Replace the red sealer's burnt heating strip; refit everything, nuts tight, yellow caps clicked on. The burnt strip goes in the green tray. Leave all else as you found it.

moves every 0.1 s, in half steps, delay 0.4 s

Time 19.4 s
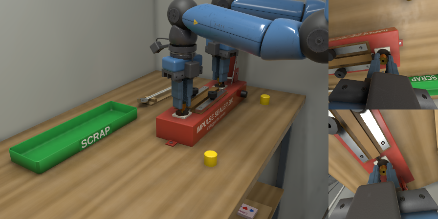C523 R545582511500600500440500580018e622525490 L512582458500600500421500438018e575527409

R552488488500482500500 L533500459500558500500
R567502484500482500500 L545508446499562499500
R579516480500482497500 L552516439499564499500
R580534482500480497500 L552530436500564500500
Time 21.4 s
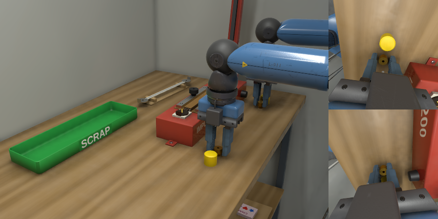C523 R577601504500600500415500553024e653533481 L533601432500600500415500553030e600533389

hold
R500492500 L500490500
R500484500500504500500 L500478503500504500500
R503476500500522500500 L502462513500524500500
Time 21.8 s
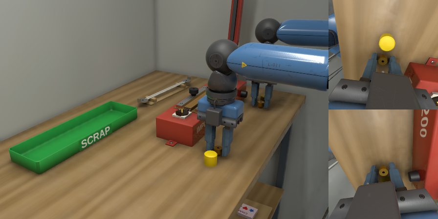C523 R577601504500600500415500553030e653533481 L533601432500600500415500553030e600533389

R506468500500546500500 L501450528500550500507
R507458501500574500500 L502436554499578501500
R510452501500594500500 L503430576500600500500
R514458502500600500500 L503434599500608500500
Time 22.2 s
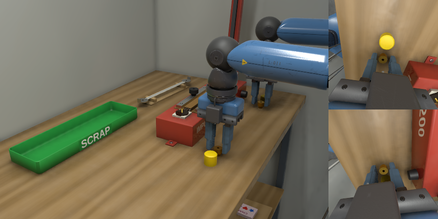C523 R577598504500600500419500559030e654533481 L533597434500600500419500559030e600533389

R516466504500602500500 L504446616500608500500
R513476504500604500500 L504462619499608499500
R509484503500600500500 L505476612499608499500
R506492500499578499500 L505490592501608499500
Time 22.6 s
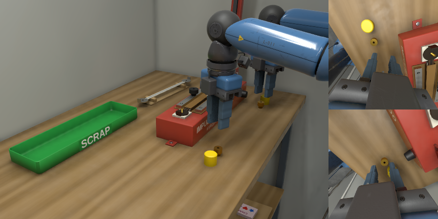C523 R580589504500600500472499596030e656533480 L534582450499600500477500597037e592533396

R503498500500554500500 L502500571501610499500
R503500500500528500500 L502506545500610500500
L501510525501608501500
L500514508503608500500
